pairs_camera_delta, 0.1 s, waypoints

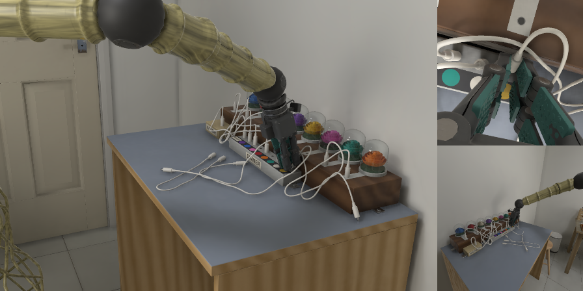R 189 39 1400, 29 83 47, 43 33 -84, 11. Base. Camera 591, 1 -94 -35

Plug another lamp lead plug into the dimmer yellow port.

position x=-10 y=-1 z=-4 rotation rx=-5.3 ry=-3.7 rz=+9.5 grip=-11 | base forward=+0 left=+0 turn_left=+0.0
